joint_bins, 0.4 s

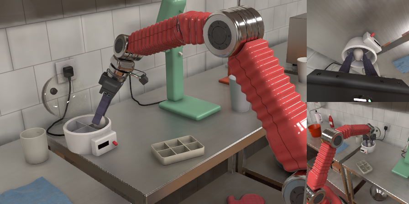R joints -5 32 78 21 50 -48, 746 144 99, 34 31 -89, -68 73 -1, 40. Camera -336 687 619, 76 -54 -37, -60 -80 -5

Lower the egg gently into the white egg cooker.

128 129 130 129 125 126 74
